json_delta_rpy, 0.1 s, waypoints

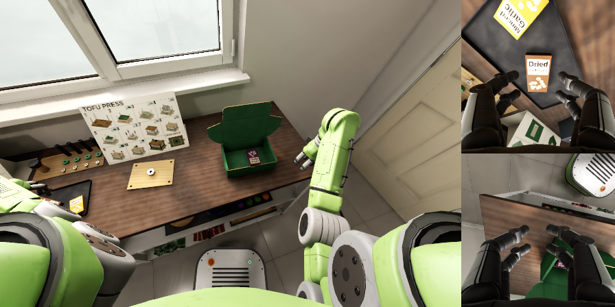R 478 -319 140, 9 2 -100, -52 85 -3, 27, tips 18 -21 147, 18 21 147, -18 21 146, -18 -21 147. L 325 783 90, 5 20 -98, -97 23 0, 62, tips 19 39 146, 18 -39 147, -18 -39 146, -18 39 147. Base. Head 0 54. Camera 106 2 722, 59 0 -81, 0 -100 0

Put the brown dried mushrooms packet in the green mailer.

{"right": {"position": {"x": -0.1, "y": -0.2, "z": 0.0}, "rotation": {"roll": 0.0, "pitch": -0.1, "yaw": -0.1}, "thumb": {"thumb_x": 0.0, "thumb_y": 0.1, "thumb_z": 0.5}, "index": {"index_x": 0.0, "index_y": 0.4, "index_z": -0.3}, "middle": {"middle_x": 0.0, "middle_y": 0.2, "middle_z": -0.2}, "ring": {"ring_x": 0.0, "ring_y": -0.2, "ring_z": -0.5}}, "left": {"position": {"x": 1.9, "y": 10.3, "z": -36.7}, "rotation": {"roll": 0.2, "pitch": -0.2, "yaw": -0.1}, "grip": 0.57, "thumb": {"thumb_x": 0.0, "thumb_y": 5.0, "thumb_z": 0.0}, "index": {"index_x": 0.0, "index_y": -5.0, "index_z": 0.0}, "middle": {"middle_x": 0.0, "middle_y": -5.0, "middle_z": 0.0}, "ring": {"ring_x": 0.0, "ring_y": 5.0, "ring_z": 0.0}}, "base": {"forward": -0.1, "left": 0.3, "turn_left": 0.0}, "head": {"pan": -0.9, "tilt": -0.2}}
